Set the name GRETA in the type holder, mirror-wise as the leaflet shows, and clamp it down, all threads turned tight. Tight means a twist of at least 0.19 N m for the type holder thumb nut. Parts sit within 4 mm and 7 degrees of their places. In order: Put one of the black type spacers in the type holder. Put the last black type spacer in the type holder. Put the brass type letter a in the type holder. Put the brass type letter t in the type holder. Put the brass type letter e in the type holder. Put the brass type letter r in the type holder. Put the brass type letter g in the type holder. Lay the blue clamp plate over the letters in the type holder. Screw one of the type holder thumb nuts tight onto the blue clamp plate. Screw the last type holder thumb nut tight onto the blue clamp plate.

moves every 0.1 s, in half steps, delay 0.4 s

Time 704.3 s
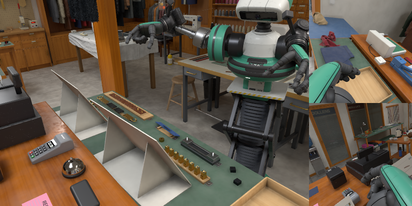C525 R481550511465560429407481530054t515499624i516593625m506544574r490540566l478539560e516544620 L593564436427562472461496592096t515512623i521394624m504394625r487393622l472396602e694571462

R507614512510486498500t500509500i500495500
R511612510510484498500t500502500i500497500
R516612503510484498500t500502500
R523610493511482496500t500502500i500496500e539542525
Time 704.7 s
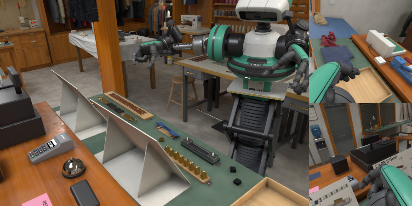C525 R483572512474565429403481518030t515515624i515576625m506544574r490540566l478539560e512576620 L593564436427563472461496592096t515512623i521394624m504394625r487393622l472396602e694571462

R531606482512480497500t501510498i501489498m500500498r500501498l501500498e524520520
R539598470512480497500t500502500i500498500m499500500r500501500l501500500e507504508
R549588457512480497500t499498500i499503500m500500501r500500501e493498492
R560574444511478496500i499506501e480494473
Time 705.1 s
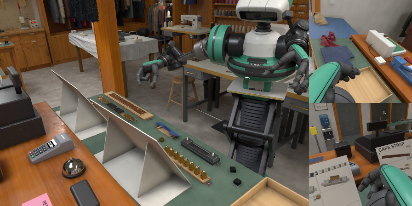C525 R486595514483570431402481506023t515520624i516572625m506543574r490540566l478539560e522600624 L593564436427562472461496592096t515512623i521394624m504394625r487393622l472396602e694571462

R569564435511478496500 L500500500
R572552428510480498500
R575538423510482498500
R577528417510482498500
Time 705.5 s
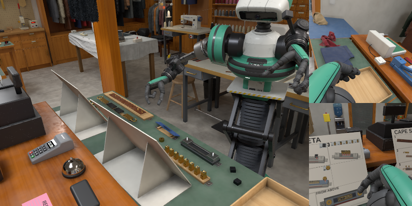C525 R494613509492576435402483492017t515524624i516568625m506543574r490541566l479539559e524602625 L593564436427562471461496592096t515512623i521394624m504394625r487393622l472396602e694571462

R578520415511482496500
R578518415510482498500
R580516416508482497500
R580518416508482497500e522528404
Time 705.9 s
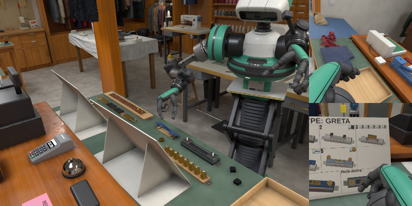C525 R510625494503581441404487476021t515522624i515571625m506543575r490540566l479539560e521607613 L593564436427563471461496592096t515512623i521394624m504394625r487393622l472396602e694571462

R577518417508482497500e523520405
R576518419510484498500e527514406
R579518418508484497500e532512409
R579518418508484497500
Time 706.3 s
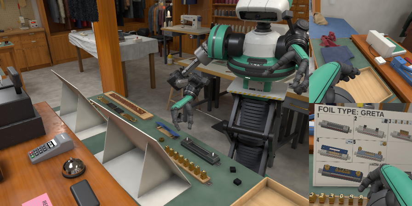C525 R526629477512584448407490464021t515522624i515571625m506543575r490540566l479539560e525618593 L593564436427563471461496592096t515512623i521394624m504394625r487393622l472396602e694571462

R577520417508484497500
R576518419510484498500
R572524424507484499500
R561534432505486498500
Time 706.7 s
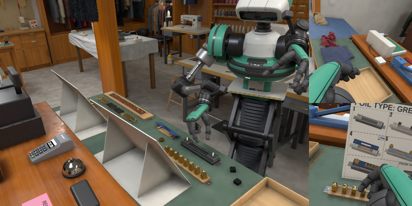C525 R542634461519587455412494453021t515522624i515571625m506543575r490540566l479539560e531621574 L593564436427563471461496592096t515512623i521394624m504394625r487393622l472396602e694571462

R546542446504492497500e531492457
R528542465
R513532482500500500500
R504518495
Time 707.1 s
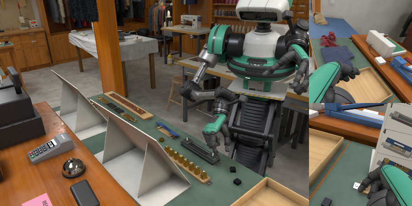C525 R557639445524590463418499443021t515522624i515571625m506543575r490540566l479539560e540621556 L593564436427563471461496592096t515512623i521394624m504394625r487393622l472396602e694571462

hold
hold
hold
R501502498
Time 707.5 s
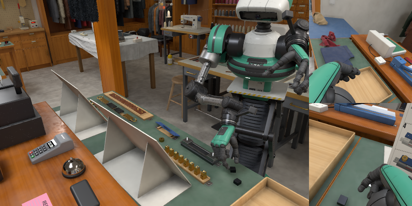C525 R563645439526590465419500441021t515522624i515571625m506543575r490540566l479539560e545620550 L593564436427563472461496592096t515512623i521394624m504394625r487393622l472396602e694571462

R502506496
R503508495
R501508494
R502508492
R503508493500502500500
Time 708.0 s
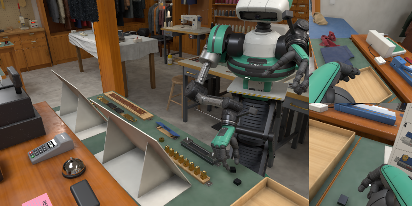C525 R563646438526590465419500441021t515522624i515571625m506543575r490540566l479539560e546620550 L593564436427563472461496592096t515512623i521394624m504394625r487393622l472396602e694571462

R503508493
R503508493
R503508493
R503508495
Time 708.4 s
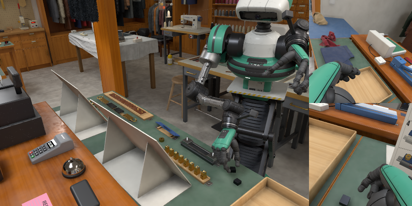C525 R564648437526590465419500441021t515522624i515571625m506543575r490540566l479539560e547620549 L593564436427563472461496592096t515512623i521394624m504394625r487393622l472396602e694571462

R501508494
R501508494498502499500
R503508493
R505508494
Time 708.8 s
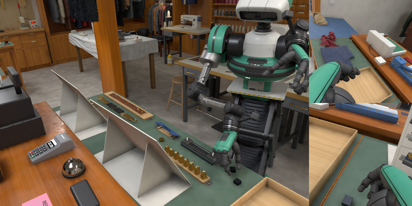C525 R564650435525590465419500442021t515522624i515571625m506543575r490540566l479539560e548620548 L593564436427563472461496592096t515512623i521394624m504394625r487393622l472396602e694571462

R503508493
R503508495
R503508495
R503508495
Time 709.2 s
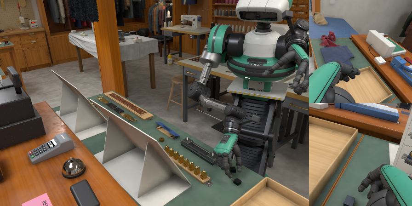C525 R565652434526590464418500442021t515522624i515571625m506543575r490540566l479539560e549620547 L593564436427563472461496592096t515512623i521394624m504394625r487393622l472396602e694571462

R503510495
R503510495
R504510495
R504510497
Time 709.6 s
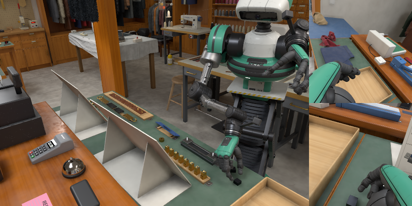C525 R565653433525590464418500442021t515522624i515571625m506543575r490540566l479539560e550620546 L593564436427563472461496592096t515512623i521394624m504394625r487393622l472396602e694571462

R504510497
R502510496
R502510496
R502510496
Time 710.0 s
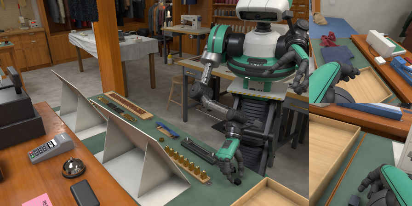C525 R566656432525590464418500442021t515522624i515571625m506543575r490540566l479539560e551620545 L593564436427563472461496592096t515512623i521394624m504394625r487393622l472396602e694571462

R504510495
R500500500
hold
hold
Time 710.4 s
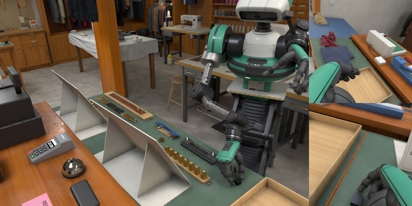C525 R566658431525590464418500442021t515522624i515571625m506543575r490540566l479539560e552620545 L593564436427563472461496592096t515512623i521394624m504394625r487393622l472396602e694571462

hold
Rt501500501
hold
Rt501501500i500499500
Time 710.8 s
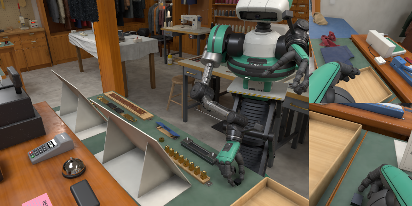C525 R566658431526590464418500442021t515522624i515571625m506543575r490540566l479539560e553620545 L593564437427562472461496592096t515512623i521394624m504394625r487393622l472396602e694571462

R502498501t500506500i500495500
R500496500500502500500
Ri500495500
R500496500500500500500t500505500i500495500
Rt500505500i500495500
Rt500505500i500495500
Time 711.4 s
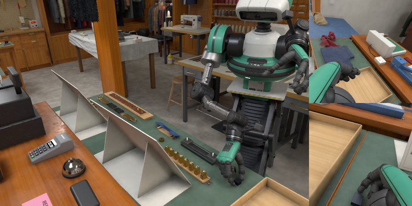C525 R566658431526590464418500442019t516523625i515570625m506543575r490540566l479539560e553620545 L593564436427563472461496592096t515512623i521394624m504394625r487393622l472396602e694571462

Ri500495500
Rt500504499i500496499m500500499r500500499
Rt500509497i501491497m500500497r500500497l500500498
Rt501514495i502487495
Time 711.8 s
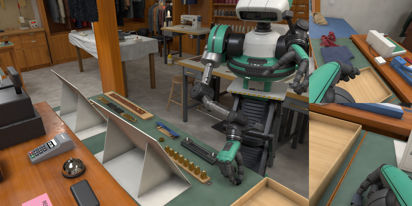C525 R566658431525590464418500443009t515530625i515564626m506543575r490540566l479539560e553620545 L593564436427562472461496592096t515512623i521394624m504394625r487393622l472396602e694571462

Ri502488496m500500497r500500497l501500497
Rt501515496i502487496m500500497r500500497
R500488500t501514496m500500497r500500497l501501497
R500472500m500500497r500500497
R497450505
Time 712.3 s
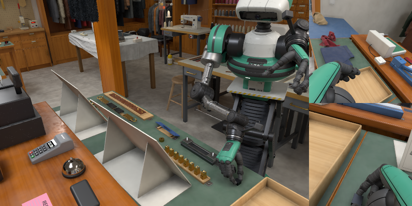C525 R566658431525590464418500443006t515531624i515561625m506544572r490540564l479539558e553620545 L593564436427563472461496592096t515512623i521394624m504394625r487393622l472396602e694571462

R494436513500498500500m500500497r500501497l500500498
R484436534
R469450560500498500500m500500497r500501497l500500498
R456472583500498500500e443516568
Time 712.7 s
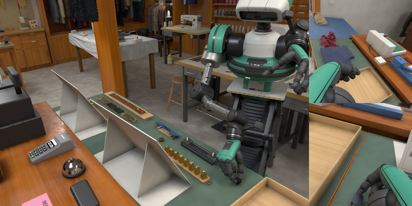C525 R566655431525590464418500443006t515532624i515562625m507544569r490540561l479540555e553620545 L593564436427563472461496592096t515512623i521394624m504394625r487393622l472396602e694571462

R451490594500496500500m500500497r499501498l500501499
R449500598
R449502598
R451504594503498499500m500501499r500502499l500501499
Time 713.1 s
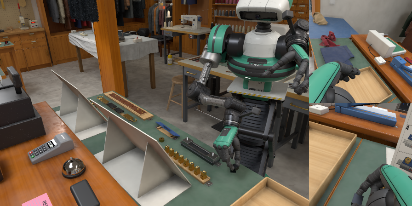C525 R564645435525590464418500442006t515532624i515562625m507544566r490541558l479540553e547620549 L593564436427562472461496592096t515512623i521394624m504394625r487393622l472396602e694571462

R453506588503496499500e458492593
R465514568e468490576
R478524541e484494552
R491526518e497502525
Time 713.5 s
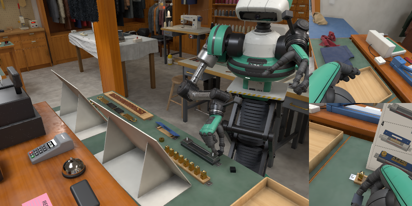C525 R553642456526590464420499441006t515532624i515562625m507544563r490542556l478541552e536623566 L593564436427562472461496592096t515512623i521394624m504394625r487393622l472396602e694571462

Re497502510
hold
hold
hold
